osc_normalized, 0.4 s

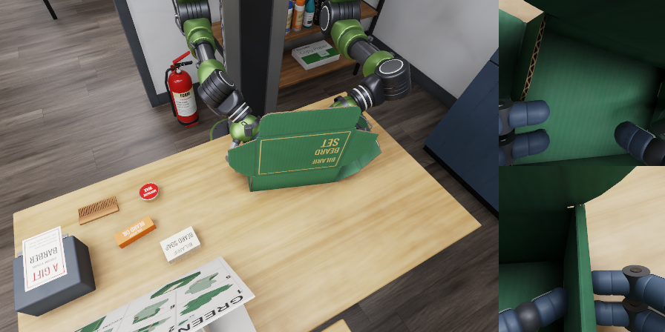R 572 -120 871, 75 -4 -66, -1 -100 5, 11, tips 0 -15 127, 12 12 128, -12 12 127. L 548 69 915, 18 -43 -89, 13 -88 45, 44, tips 0 31 130, 12 -30 131, -12 -29 131. Base. Camera 991 -194 1517, -56 10 -82, 15 99 1

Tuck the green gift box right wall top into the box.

[-0.006, -0.007, -0.077, -0.026, 0.002, -0.006, 0.99, 0.000, 0.009, -0.006, 0.000, 0.001, 0.003, 0.000, -0.013, -0.004, -0.003, 0.002, 0.002, 0.000, 0.000, 0.000, 0.27, 0.000, 0.000, 0.000, 0.000, 0.000, 0.000, 0.000, 0.000, 0.000, 0.000, 0.000, 0.000]
